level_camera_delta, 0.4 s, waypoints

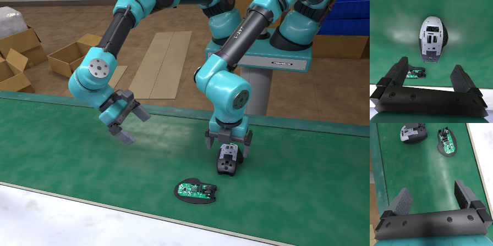R -193 506 551, 60 77 -21, -32 0 -95, 94. L 71 551 496, 0 100 0, 93 0 -38, 94. Camera 648, -7 67 74, 100 10 0

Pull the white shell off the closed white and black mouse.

R500500500 L494579490500499500500
